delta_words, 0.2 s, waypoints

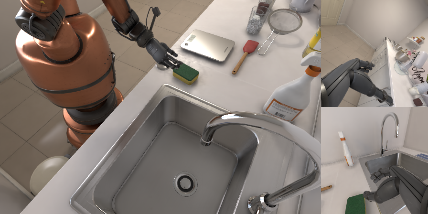R 49 471 551, 75 63 20, 22 5 -97, 34, tips 13 16 104, 20 63 105, 5 63 105, -8 34 56. L -76 402 1225, 98 12 -16, -11 -33 -94, 81, tips 13 10 103, 18 -89 104, 3 -89 105, -11 -90 102. Camera 1506, -2 81 59, 100 2 0

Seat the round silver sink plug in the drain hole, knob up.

R left 26 down 17 away 41 tipnear 2 cw 4 tipleft 5t500499500i500500500m500500500r500500499 L right 0
